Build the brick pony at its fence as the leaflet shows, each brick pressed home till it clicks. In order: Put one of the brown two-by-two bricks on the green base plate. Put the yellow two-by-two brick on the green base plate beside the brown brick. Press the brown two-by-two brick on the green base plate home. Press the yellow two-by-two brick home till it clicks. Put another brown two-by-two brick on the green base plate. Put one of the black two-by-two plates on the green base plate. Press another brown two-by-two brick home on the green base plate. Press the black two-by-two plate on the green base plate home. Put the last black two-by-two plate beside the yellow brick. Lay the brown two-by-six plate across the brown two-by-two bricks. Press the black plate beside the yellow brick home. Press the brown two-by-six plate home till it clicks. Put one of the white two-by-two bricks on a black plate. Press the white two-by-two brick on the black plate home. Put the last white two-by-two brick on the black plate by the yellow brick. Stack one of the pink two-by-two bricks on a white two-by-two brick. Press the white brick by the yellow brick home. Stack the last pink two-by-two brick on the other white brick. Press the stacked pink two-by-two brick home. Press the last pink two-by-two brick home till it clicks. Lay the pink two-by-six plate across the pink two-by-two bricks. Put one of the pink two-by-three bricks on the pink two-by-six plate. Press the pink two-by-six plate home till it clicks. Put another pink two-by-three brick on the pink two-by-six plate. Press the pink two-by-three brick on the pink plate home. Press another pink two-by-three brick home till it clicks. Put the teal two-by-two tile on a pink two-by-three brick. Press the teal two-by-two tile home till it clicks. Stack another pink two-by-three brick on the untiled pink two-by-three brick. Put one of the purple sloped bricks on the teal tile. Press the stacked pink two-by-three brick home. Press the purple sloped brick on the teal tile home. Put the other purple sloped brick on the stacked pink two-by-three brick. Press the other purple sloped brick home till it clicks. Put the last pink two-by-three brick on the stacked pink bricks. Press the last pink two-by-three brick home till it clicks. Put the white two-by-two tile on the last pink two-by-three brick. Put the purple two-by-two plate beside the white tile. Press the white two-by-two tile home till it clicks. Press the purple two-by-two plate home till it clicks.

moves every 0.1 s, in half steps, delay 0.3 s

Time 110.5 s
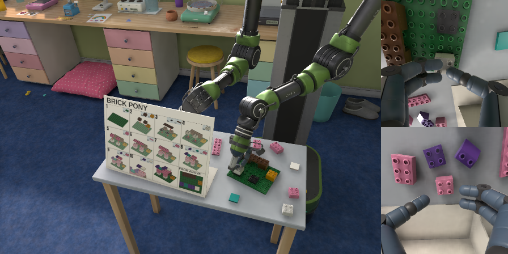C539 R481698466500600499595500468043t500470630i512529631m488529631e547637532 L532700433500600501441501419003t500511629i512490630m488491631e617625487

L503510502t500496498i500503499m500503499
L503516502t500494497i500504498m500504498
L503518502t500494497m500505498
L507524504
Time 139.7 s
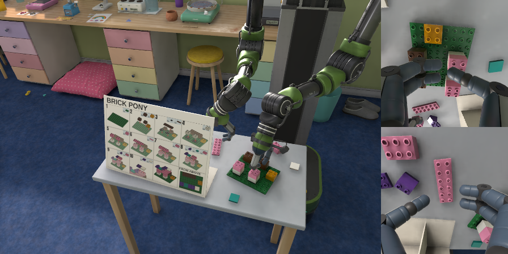C539 R514698469500600500598500482043t500469630i512530631m488530631e556638549 L551693430500600500440501420015t500517629i512485630m488485630e633632492

L570500610500522500500t500501500
L563506602501520498500
L554514587503518499500
L536526561
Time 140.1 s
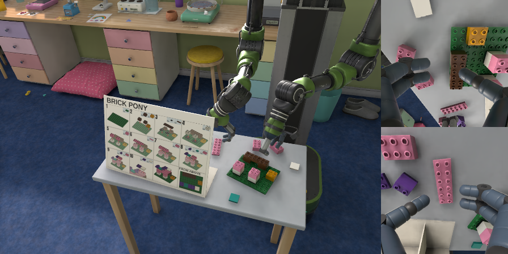C539 R514698469500600500598500482043t500469630i512530631m488530631e556637549 L564692447500600500433500426042t500530629i512471630m488471630e651637505

L521534535
L510528515500502500500
L503516506
hold
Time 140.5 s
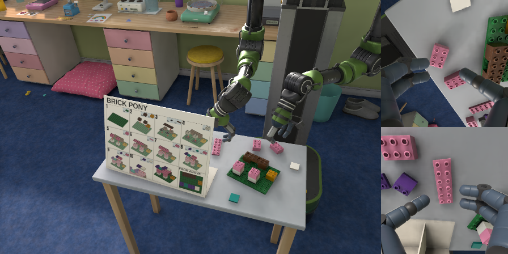C539 R514698469500600500598500482043t500469630i512530631m488530631e556637549 L574694462500600500425500434042t500530629i512471630m488471630e664638512

hold
hold
hold
hold
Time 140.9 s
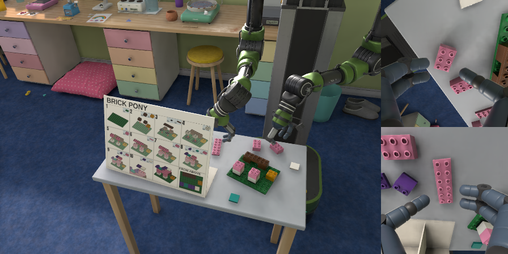C539 R514698469500600500598500482043t500469630i512530631m488530631e556638549 L575698464500600500425500434043t500530629i512471630m488471630e665638513

R502510501
R502520501
R503530502
R502534504501500498500
R501534503
R500530500t500504500i500496500m500496500
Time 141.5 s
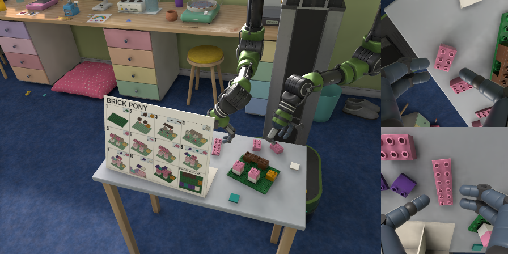C539 R514701469500600500598500482043t500469630i512530631m488530631e556638549 L574698464500600500425500434043t500530629i512471630m488471630e665638513

R502524501t500505500i500495500m500495500
R502518501t500505500i500495500m500495500
R502512501t500505500i500495500m500495500
Rt500505500i500495500m500495500
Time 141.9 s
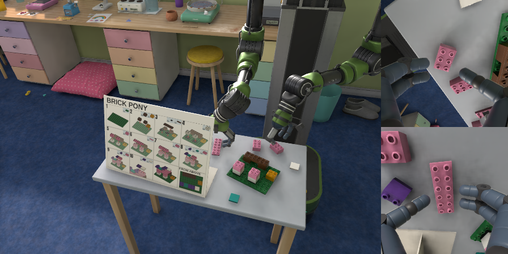C539 R514706469501600500598499482040t500471630i512528631m488528631e555638548 L574698464500600500425500434043t500530629i512471630m488471630e665638513

Rt500505500i500495500m500495500
Rt500505500i500495500m500495500
Rt500505500i500495500m500495500
R501498503t500505500i500495500m500495500
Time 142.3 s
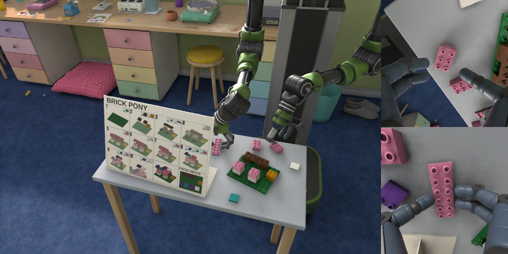C539 R515708469501600500598499482027t500478630i512522631m488522631e555638548 L574698464500600500425500434043t500530629i512471630m488471630e665638513

Rt500505500i500495500m500495500
Rt500501499i500499499m500499499
Rt500503497i500498498m500498498
Rt500506496i500496497m500496497
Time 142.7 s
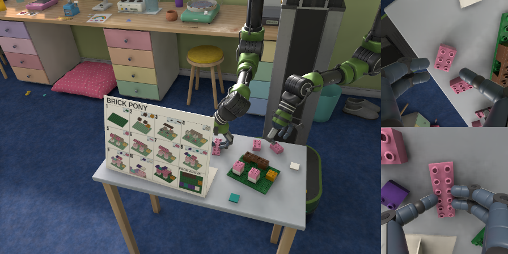C539 R514708469501600500598499482018t500482630i512517631m488517631e555638548 L574698464500600500425500434043t500530629i512471630m488471630e665638513

Rt500507496i500495498m500495498
hold
hold
R503478499500498500500
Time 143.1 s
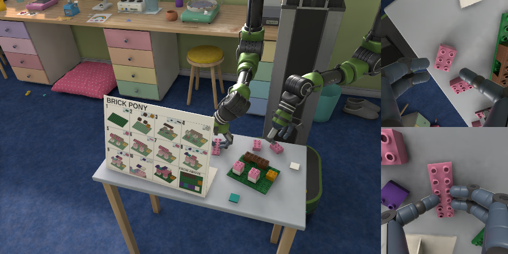C539 R514708469501600500598500482015t500484628i512516630m488516630e555638548 L574698464500600500425500434043t500530629i512471630m488471630e665638513

R506458494500494500500
R515440479499482502500
R525434461499468502500
R533434447500458500500
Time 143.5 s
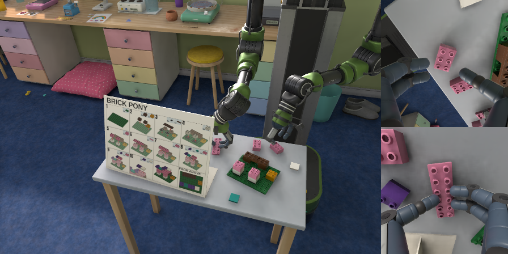C539 R515707469501600500598499482015t500484628i512516630m488516630e555638548 L574698464500600500425500434043t500530629i512471630m488471630e665638513

R538436439500452500500
R541442434500448500500
R542450432500446500500
R543458430500444500500
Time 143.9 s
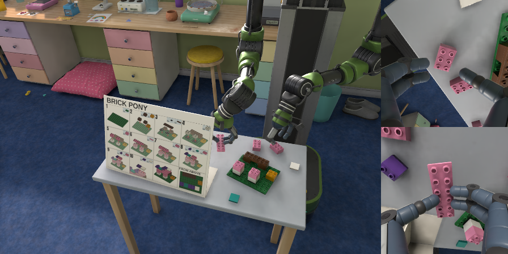C539 R519696463500600500600500500015t500484628i512516630m488516630e555638547 L574698464500600500425500434043t500530629i512471630m488471630e665638513

R543466430498444499500
R544476428498442499500
R545486427498442499500
R545498427500442500500
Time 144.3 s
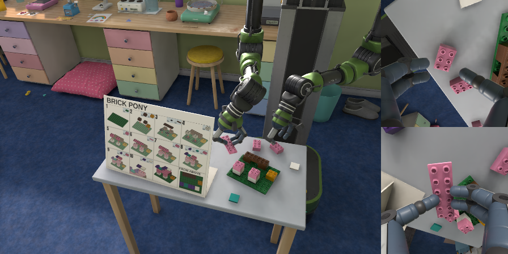C539 R525688451500600501595500532015t500484628i512516630m488516630e554638542 L574698464500600500425500434043t500530629i512471630m488471630e665638513

R543506430500444500500
R540512435498450499500
R534518446498456499500
R523526460498470499500
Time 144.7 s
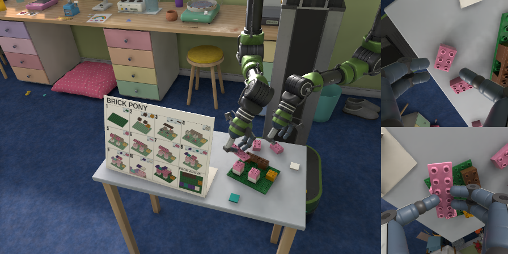C539 R533686438500600501579500561015t500484628i512516630m488516630e553638536 L575698464500600500425500434043t500530629i512471630m488471630e665638513

R515532479498480499500
R508524491
hold
hold
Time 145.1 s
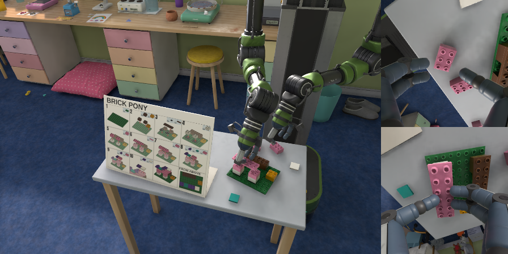C539 R538690429500600501562500578015t500484628i512516630m488516630e553637529 L575698464500600500425500434043t500530629i512471630m488471630e665638513

hold
R501504503503500499500
R502508504504498498500
R502510504
R501510503
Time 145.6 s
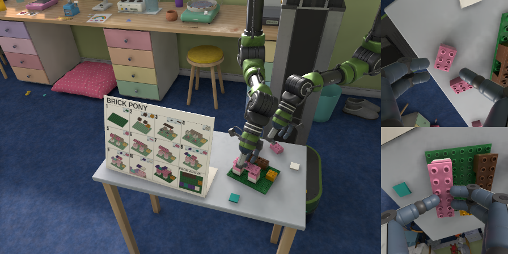C539 R539692429500600500560500580015t500484628i512516630m488516630e553637529 L575698464500600500425500434043t500530629i512471630m488471630e665638513

R502510501
R500510500
R502510501
R501514503
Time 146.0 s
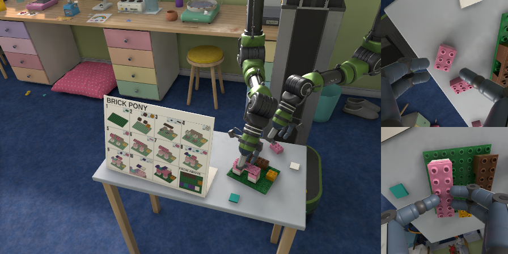C539 R539694429501600502559498580015t500484628i512516630m488516630e553637528 L575698464500600500425500434043t500530629i512471630m488471630e665638513

hold
R501512503
Rt500504499i500495498m500495498
hold
